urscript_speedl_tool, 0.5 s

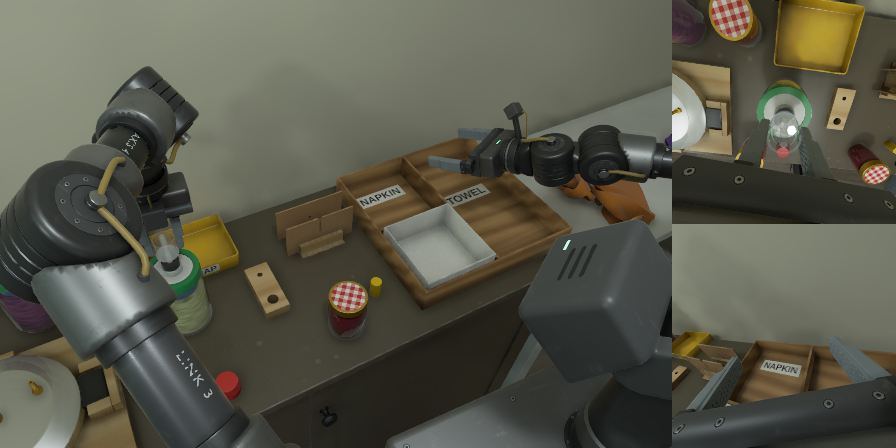R 249 665 847, -74 34 58, 62 0 79, 110. L -260 645 558, 0 100 0, 93 0 38, 37. Base. Camera 855, 2 73 69, 100 -3 0

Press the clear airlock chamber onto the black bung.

speedl(in_tool([0.000, 0.000, 0.000, 0.00, 0.00, 0.00]), a=5) # right
rq_move(1) # right
speedl(in_tool([0.000, 0.001, 0.040, 0.00, 0.00, 0.00]), a=5) # left
rq_move(192) # left
set_base([0.000, 0.000, 0.000])
